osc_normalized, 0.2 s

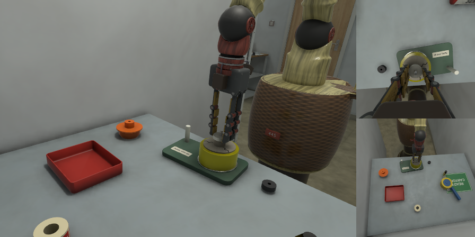R 564 14 116, 0 0 -100, 3 -100 0, 39. Base. Camera 1083 379 396, -64 -67 -37, -74 67 6

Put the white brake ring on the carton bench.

[0.002, 0.001, 0.064, 0.000, 0.000, 0.000, 0.55, 0.000, 0.000, 0.000]
